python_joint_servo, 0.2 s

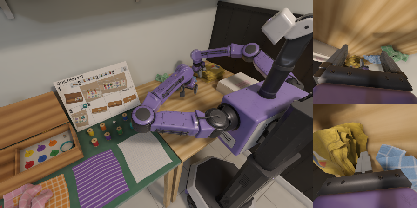R joints 112 6 47 59 -35 -101 67, 625 -156 36, 3 -37 -93, -8 92 -37, 0. L joints 102 69 94 135 -61 -78 35, 414 123 128, 30 -44 -85, 82 57 0, 94. Torso joints 589. Base. Camera -210 636 717, 67 -31 -67, -44 -90 -2
right.servo_j([1.958, 0.105, 0.827, 1.023, -0.618, -1.770, 1.177])
right.gripper.move(0.000)
left.servo_j([1.787, 1.209, 1.635, 2.362, -1.057, -1.365, 0.609])
left.gripper.move(0.094)
torso.move(0.589)
base.move(0.000, 0.000, 0.000)

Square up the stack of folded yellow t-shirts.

right.servo_j([1.956, 0.086, 0.829, 1.010, -0.607, -1.778, 1.187])
right.gripper.move(0.002)
